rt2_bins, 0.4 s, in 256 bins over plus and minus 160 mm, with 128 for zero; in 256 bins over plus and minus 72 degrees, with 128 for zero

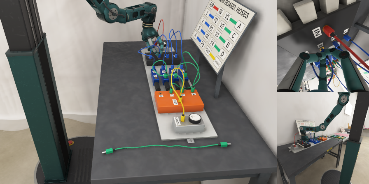R 495 188 69, 35 -50 -79, 56 -57 61, 2, tips 0 1 145, 12 7 151, -11 6 151. Base. Camera 286 -1088 647, 7 84 -54, 100 -8 0

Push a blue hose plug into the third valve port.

0 129 127 119 128 128 128 213 128 128 128 128 128 128 128 128 128 128 128 128
